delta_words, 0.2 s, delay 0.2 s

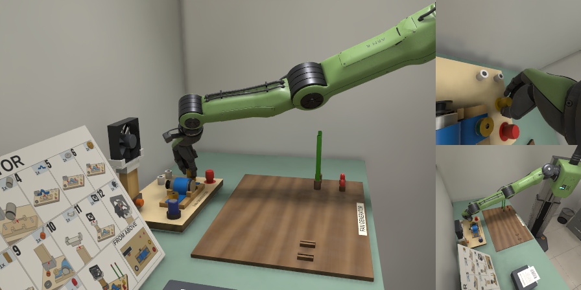R -92 376 1095, 22 97 13, -50 0 86, 24, tips 15 27 125, 24 67 125, 6 66 125, -10 41 66. Base. Camera 428, -1 27 96, 100 3 0

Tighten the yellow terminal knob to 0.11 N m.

R right 0 tipaway 0 close 6t500500499i500494500m500496500r500500500 B500500500
